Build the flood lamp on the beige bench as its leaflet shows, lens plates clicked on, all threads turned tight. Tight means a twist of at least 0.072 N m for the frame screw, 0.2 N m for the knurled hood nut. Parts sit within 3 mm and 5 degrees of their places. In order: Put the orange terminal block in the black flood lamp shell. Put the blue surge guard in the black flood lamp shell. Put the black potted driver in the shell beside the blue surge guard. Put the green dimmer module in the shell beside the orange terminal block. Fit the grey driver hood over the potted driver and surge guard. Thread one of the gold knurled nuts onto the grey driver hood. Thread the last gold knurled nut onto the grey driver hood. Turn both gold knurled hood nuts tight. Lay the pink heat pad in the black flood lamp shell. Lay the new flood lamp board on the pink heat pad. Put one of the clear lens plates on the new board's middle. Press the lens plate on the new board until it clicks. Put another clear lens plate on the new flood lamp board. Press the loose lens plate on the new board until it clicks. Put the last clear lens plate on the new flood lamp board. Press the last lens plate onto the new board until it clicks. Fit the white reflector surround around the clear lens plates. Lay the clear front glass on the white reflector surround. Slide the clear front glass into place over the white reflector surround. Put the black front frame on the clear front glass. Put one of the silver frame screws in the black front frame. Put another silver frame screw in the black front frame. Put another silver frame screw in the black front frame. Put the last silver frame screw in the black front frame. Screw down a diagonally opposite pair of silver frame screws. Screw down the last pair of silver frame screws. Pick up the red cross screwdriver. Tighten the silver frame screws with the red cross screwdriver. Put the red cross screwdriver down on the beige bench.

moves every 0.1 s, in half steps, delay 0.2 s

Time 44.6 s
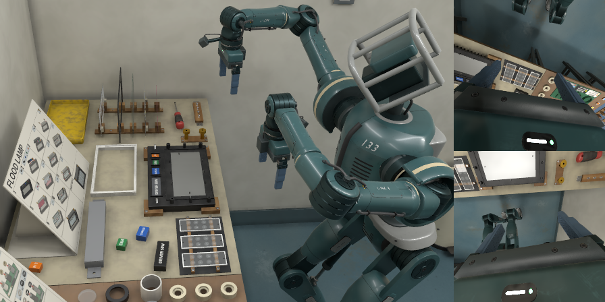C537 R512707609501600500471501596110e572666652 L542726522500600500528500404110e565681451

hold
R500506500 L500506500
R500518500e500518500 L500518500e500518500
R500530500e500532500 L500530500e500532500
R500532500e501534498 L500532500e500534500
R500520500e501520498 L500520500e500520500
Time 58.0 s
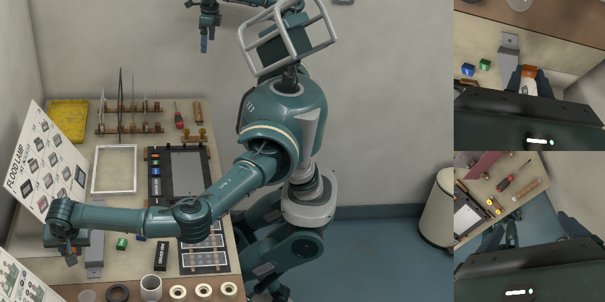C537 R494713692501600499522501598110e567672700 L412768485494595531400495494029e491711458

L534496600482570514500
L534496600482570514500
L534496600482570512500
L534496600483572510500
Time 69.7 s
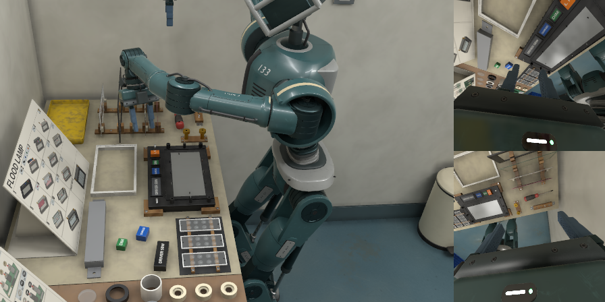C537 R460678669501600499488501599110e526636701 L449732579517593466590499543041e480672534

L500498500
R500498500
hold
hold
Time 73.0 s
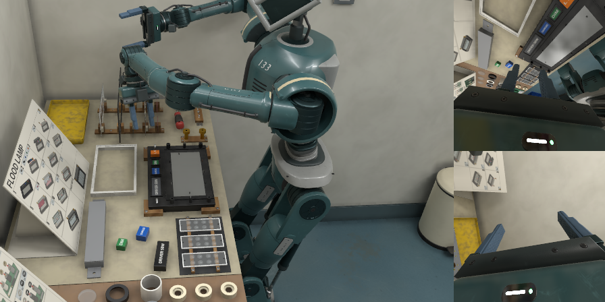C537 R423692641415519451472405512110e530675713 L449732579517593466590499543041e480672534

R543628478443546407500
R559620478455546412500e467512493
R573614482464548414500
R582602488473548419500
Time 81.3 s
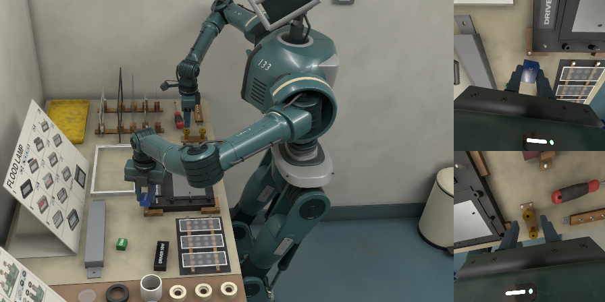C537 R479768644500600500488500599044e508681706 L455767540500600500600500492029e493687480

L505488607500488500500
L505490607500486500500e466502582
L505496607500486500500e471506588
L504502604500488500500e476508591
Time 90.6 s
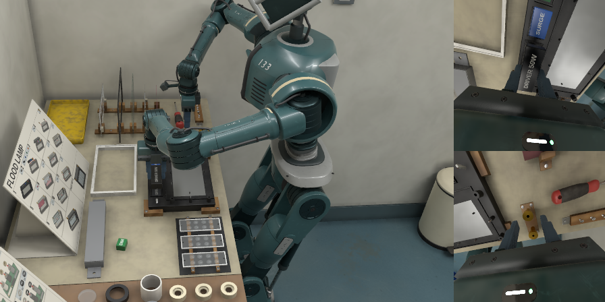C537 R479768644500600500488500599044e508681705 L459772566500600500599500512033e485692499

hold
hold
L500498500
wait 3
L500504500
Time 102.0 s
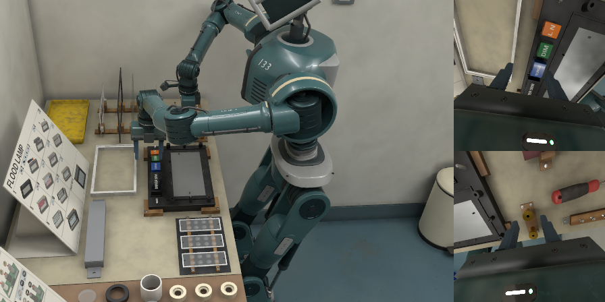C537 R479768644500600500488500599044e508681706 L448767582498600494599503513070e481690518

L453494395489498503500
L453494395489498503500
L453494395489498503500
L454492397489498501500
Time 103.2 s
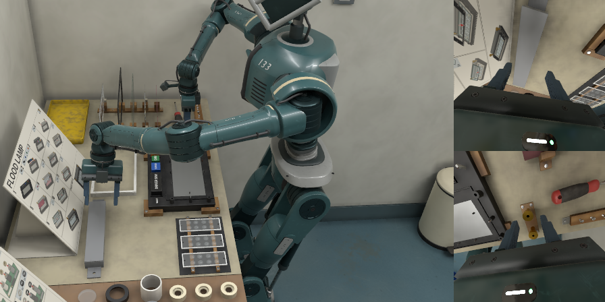C537 R479768644500600500488500599044e508681706 L422764522494596473598510515070e484684496

L500502500498500499500
hold
L500500500
hold
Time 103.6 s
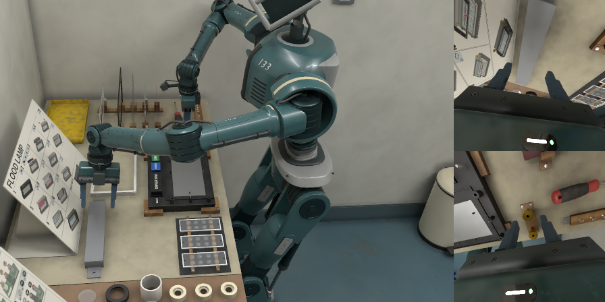C537 R479768644500600500488500599044e508681706 L422764521494596473598510515070e484685497

hold
L498518493
L495536486
L495556480
L495564478
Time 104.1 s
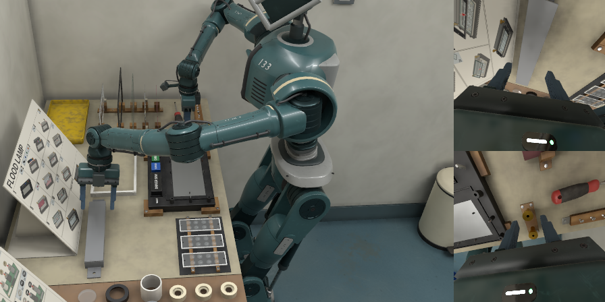C537 R479768644500600500488500599044e508681706 L421768519494596473598510515070e484687497

L497558481
L495544486
L496534491
L498532491
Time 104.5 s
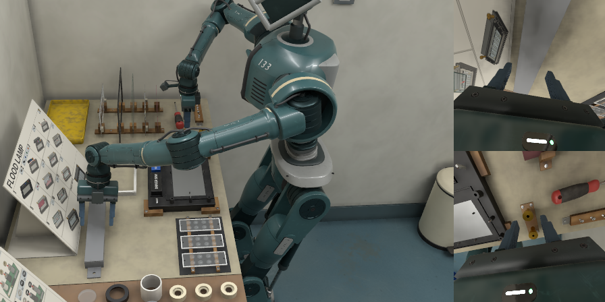C537 R479768644500600500488500599044e508681706 L420779516494596473598510515070e485694500

L498528493
L498524493
L499514496
hold
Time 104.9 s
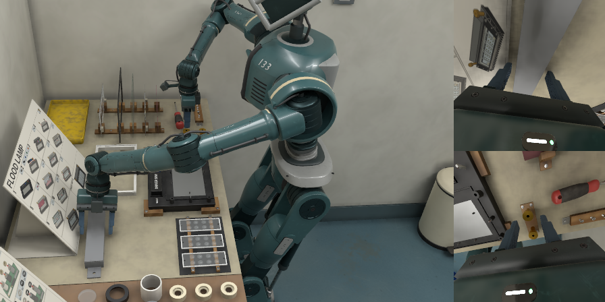C537 R479768644500600500488500599044e508681706 L420784514494596473598510515070e485697503

L500502500
hold
hold
L500500500500500500467
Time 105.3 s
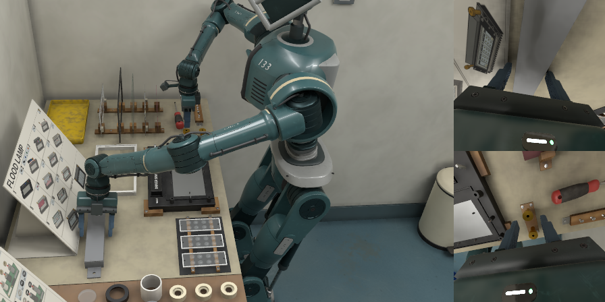C537 R479768644500600500488500599044e508681706 L420785514494596473598510515070e485698503

hold
hold
hold
L500500500
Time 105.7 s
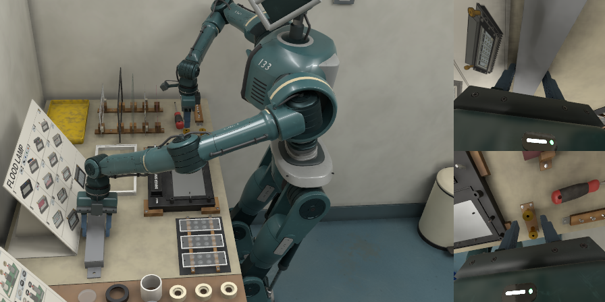C537 R479768644500600500488500599044e508681706 L420785514494596473598510515052e485698503

hold
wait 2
L500482506
L504462516
L513446536
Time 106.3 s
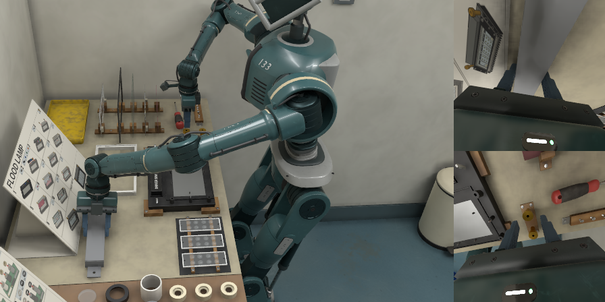C537 R479769644500600500488500599044e508681706 L420784515494596473598510515050e485697502

L528444559e493454488
L542456579500502500500
L551470590
L554480595
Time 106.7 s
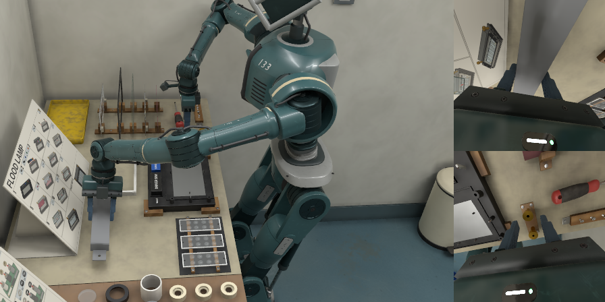C537 R479769644500600500488500599044e508681706 L427773528493596473598511514050e484689499

L554480595
L554480596500502500500
L554480596
L554480596
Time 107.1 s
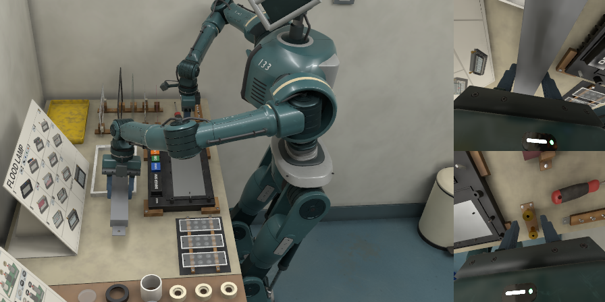C537 R479768644500600500488500599044e508681706 L437770545493596473598511514050e482686505

L554480595
L554480596
L554482595500502500500
L553488592
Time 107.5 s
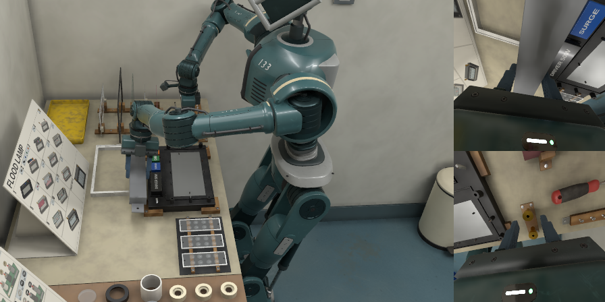C537 R479768644500600500488500599044e508681706 L449765568493596473598511513050e480686515

L547498582502502501500
L529516555
L510528523
L501524502
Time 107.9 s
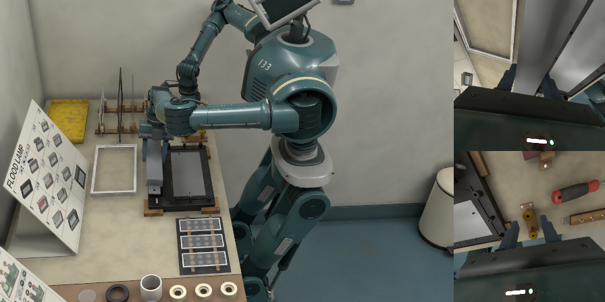C537 R479768644500600500488500599044e508681706 L457766582492596473599511512050e480687527

L500510500
hold
hold
hold
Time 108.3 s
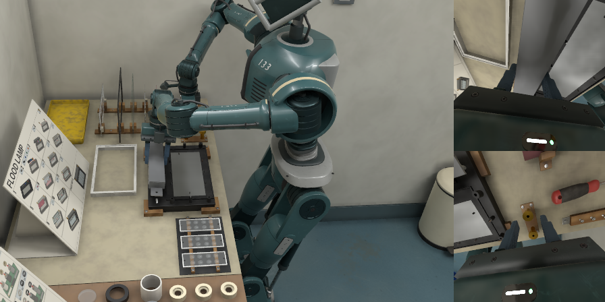C537 R479768644500600500488500599044e508681706 L457769582492596474599511512050e481689528

L501504496500500494500
L502510494501500488500
L502512494502500486500
L500510494501500488500
hold
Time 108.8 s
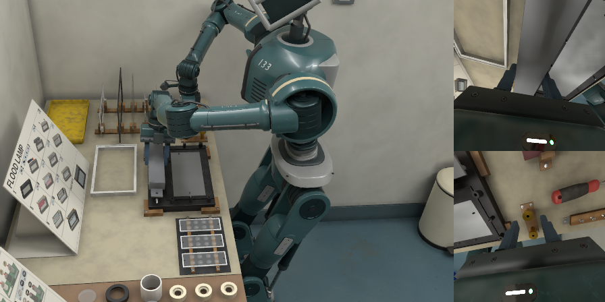C537 R479768644500600500488500599044e508681706 L457770581498597474599506512050e481691528

hold
hold
hold
L500500500
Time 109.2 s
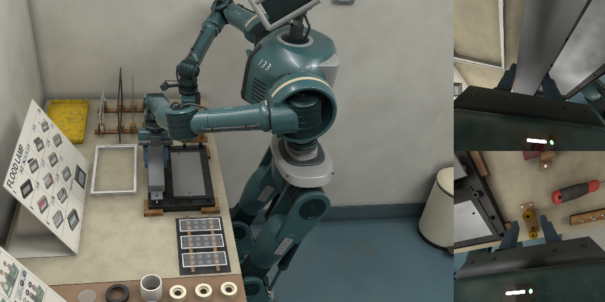C537 R479768644500600500488500599044e508681706 L457772581501597474599502512050e481692528

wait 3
L500500500499500498500
L500504500
L500510500
L500516500
L500518500
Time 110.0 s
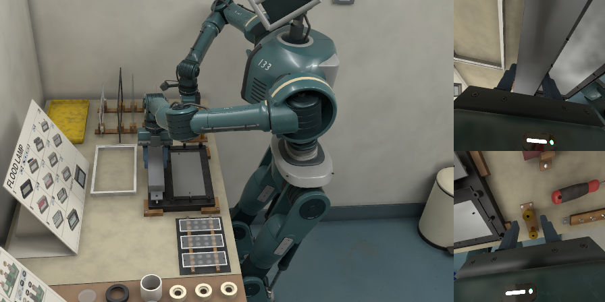C537 R479768644500600500488500599044e508681706 L457773581503596473599501512050e481693529

L502518501
L502516501
L500514500
L500508500
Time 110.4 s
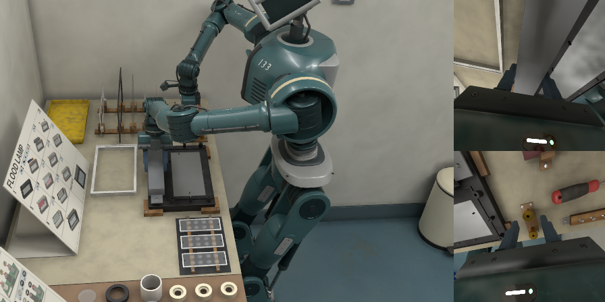C537 R479768644500600500488500599044e508681706 L457776581503596473599501512050e482695530

hold
L500500500
hold
hold
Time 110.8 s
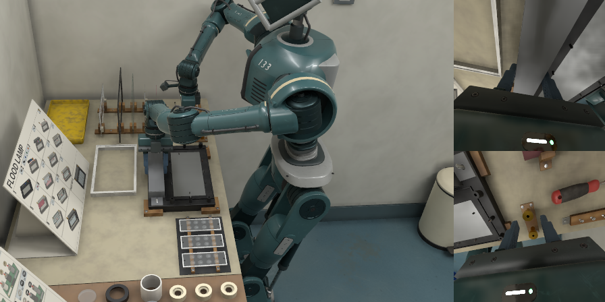C537 R479768644500600500488500599044e508681706 L457778581502596474599501512050e482695530

hold
L500500500500500500515
hold
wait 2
R500506500 L501490502
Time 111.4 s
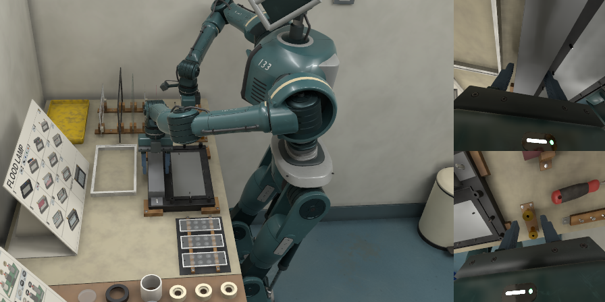C537 R479768644500600500488500599044e508681706 L457778581502596474599501512065e482695530

R501516498 L500472508
R499530496502500499500 L501456502501490502475
R499540496e473508485 L504450485502470507500
R499540496 L509458457501446511500
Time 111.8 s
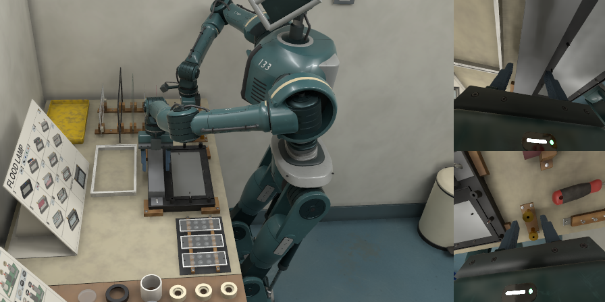C537 R479772643500600500488500599044e507683704 L457773582502597474599502514061e481693530

R501532498 L513472433502426515500
R502520501 L517484420504416517500
R500508500 L516488415504412517500
L517490420504416516500
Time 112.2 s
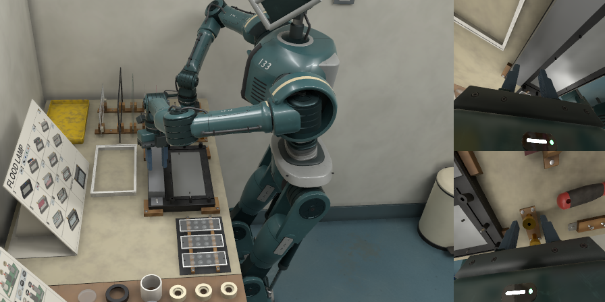C537 R479779643501600501488499599044e503684702 L460766569504597478581510558040e481688513

L514490429503426513500
R500500500 L510492445501442511500
L508496463502458509500
R500500500500500500469 L506498479500474506500
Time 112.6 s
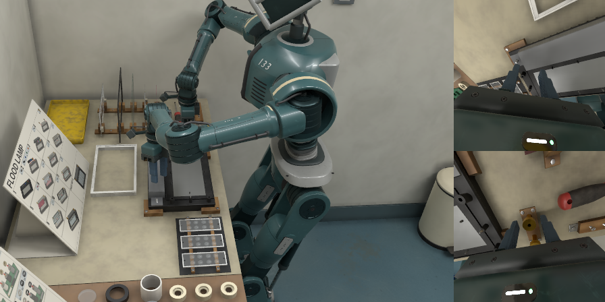C537 R479779643500600501488499599044e503685702 L463764555504598483539514591040e485687496

hold
hold
hold
hold
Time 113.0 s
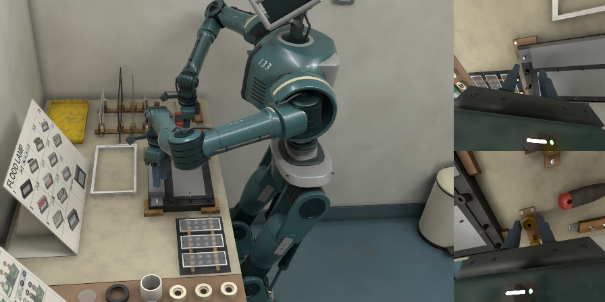C537 R479779643500600501488499599026e503685702 L463764552504599483527515595040e486687493

hold
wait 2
R500480500 L501498488501490502500
R499458498 L504496476501476504500
R496434483 L506494460502460507500
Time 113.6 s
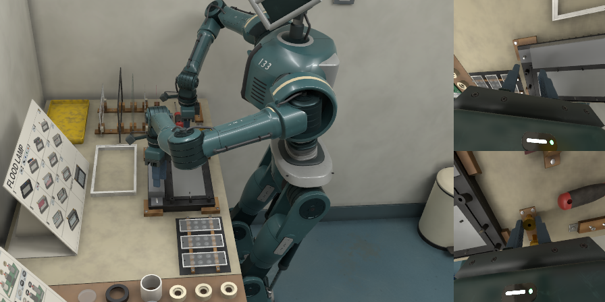C537 R479778643500600501488499599025e503684703 L463764551504599483525515596040e486687492

R494422466 L509494449502446509500
R489430437 L513492433503432511500
R484450411e425490454 L515490425503422511500
R479472396e407496428 L515490419504416509500e553490423
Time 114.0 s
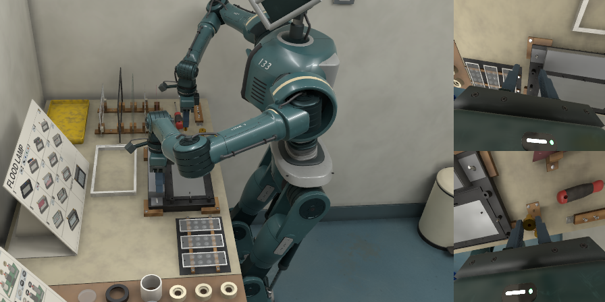C537 R478763636500600501488499599025e501681702 L465762541503599486488514598040e492687481

R479484391e406502416 L515490417504412507500
R479490389498500499500e417508413 L515488419504412507500
R479490389e427508407 L517488420504414507500
R479490389e435506401 L517488418505414505500
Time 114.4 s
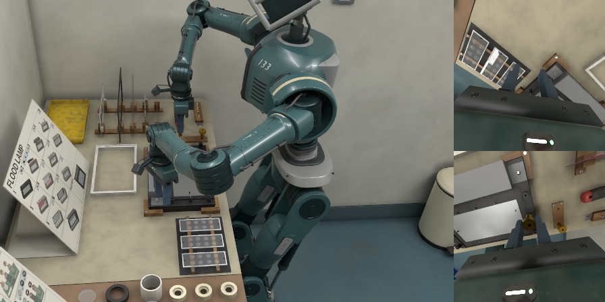C537 R474759614501600501488499599025e482681685 L468760524504600491432509573040e504685466

R479490389 L517490418505414505500
R479490389 L516490422505414505500
R479490391 L514488423503416505500
R479490391 L512490431503426505500
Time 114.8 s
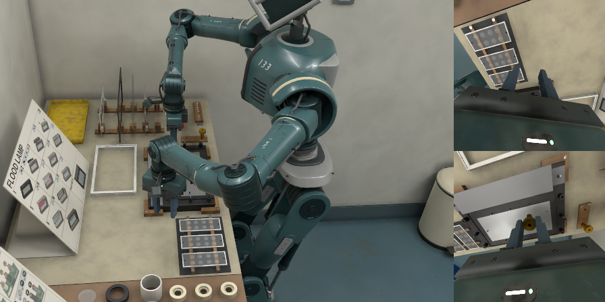C537 R470757591501600501488499599025e470683663 L472758507503600497402503520040e520684455

R479490391e479504397 L511492443503440505500
R479490389e486500395 L509496459503456503500
R479492391e494500397 L505496472502470501500
R480502402 L502498486500484500500
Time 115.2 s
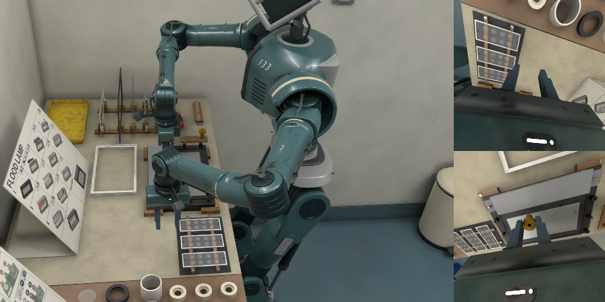C537 R465755565501600501488499599025e466684641 L474756494500600500404500473040e531682450

R481514413
R486532434 L500500500
R489544454
R494548476
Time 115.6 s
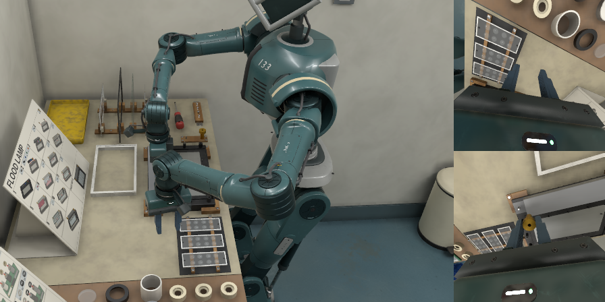C537 R462758550501600501488499599025e467687623 L474756493500600500405500468040e533682449

R498544491
R498528499 L500500500
hold
hold
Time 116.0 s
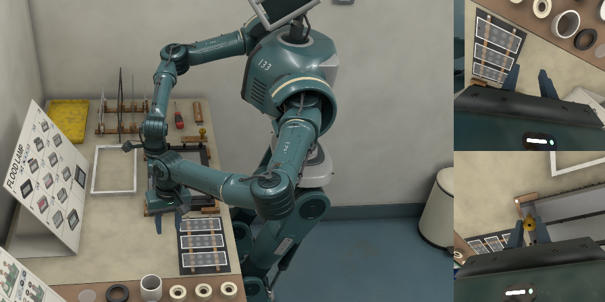C537 R461766546500600501488499599025e469692619 L474756493500600500405500468040e533682449

R500500500
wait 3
R503502497
R503504495
R503508495
R502510499
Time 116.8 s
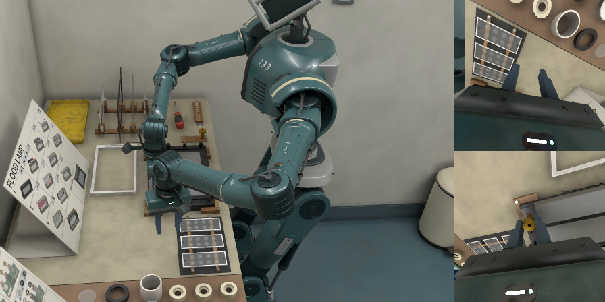C537 R462767546500600501488499599025e469693618 L474756493500600500405500468040e533682449

R502512501
R500512500
R500512500
R500510500
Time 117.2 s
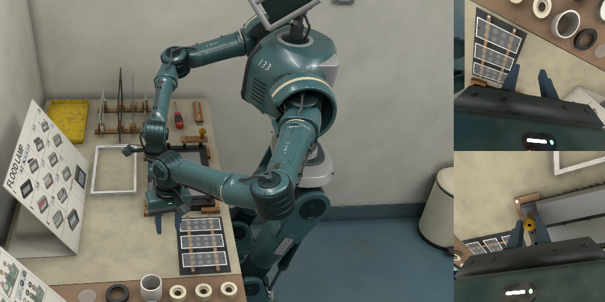C537 R462769546500600501488499599025e470694618 L474756493500600500405500468040e533682449

R500508500
hold
hold
R500500500499500498519
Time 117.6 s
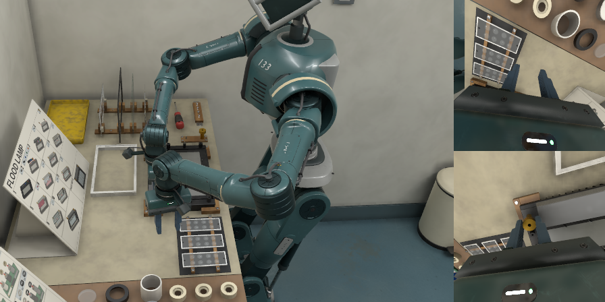C537 R462771546500600501488499599025e470695617 L474756493500600500405500468040e533682449

hold
R500500500500500500500
hold
R500498500e499490498 L499500504
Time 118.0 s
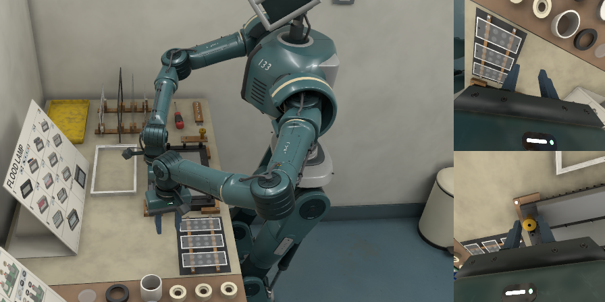C537 R462771546501600500488500599043e470695618 L474756493500600500405500468040e533682449

R500480500 L495502519500504500500
R503462505 L489506541500510500500
R510458532 L484510570500514500500
R520468565 L478514592500518500500e425510536
